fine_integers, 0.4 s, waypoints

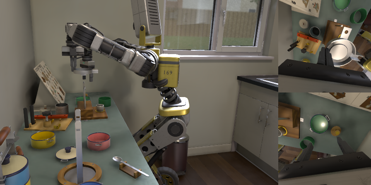R 460 -140 162, 0 0 -100, 77 -64 0, 80. L 434 131 266, 0 0 -100, -92 -40 0, 1. Base. Camera -85 1312 465, 13 -96 -25, -99 -14 3
45992,-14007,16224,-28458,-13247,1,7977,43443,13062,26612,-26235,17222,-29,134,0,0,0

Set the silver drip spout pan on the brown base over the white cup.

46012,-14028,16248,-28455,-13245,-5,7977,43799,11339,13165,-26278,17416,-17,19,5,5,-4
